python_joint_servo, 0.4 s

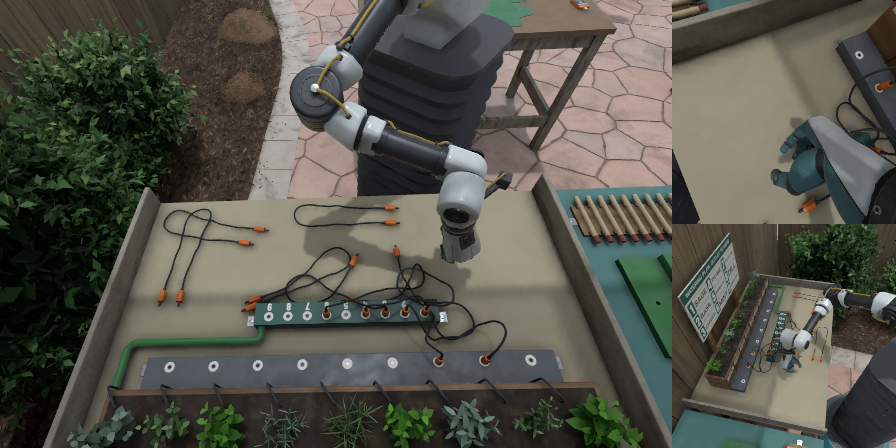R joints -20 65 111 68 -71 39, 292 -403 64, -48 37 -80, 80 -19 -57, 15, tips 14 25 125, 15 69 126, 7 43 74, -10 40 66, -21 39 59. Torso joints 455. Base. Camera 383 -882 758, -39 41 -83, 77 64 -4
arm.servo_j([-0.352, 1.133, 1.941, 1.186, -1.236, 0.679])
arm.gripper.move(0.015)
arm.move_thumb(0.014, 0.025, 0.125)
arm.move_index(0.015, 0.069, 0.126)
arm.move_middle(0.007, 0.043, 0.074)
arm.move_ring(-0.010, 0.040, 0.066)
arm.move_little(-0.021, 0.039, 0.059)
torso.move(0.455)
base.move(0.000, 0.000, 0.000)

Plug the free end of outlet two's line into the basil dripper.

arm.servo_j([-0.414, 1.299, 1.787, 1.667, -1.076, 0.051])
arm.move_thumb(0.015, 0.025, 0.125)
arm.move_middle(0.006, 0.043, 0.074)
arm.move_ring(-0.010, 0.040, 0.065)
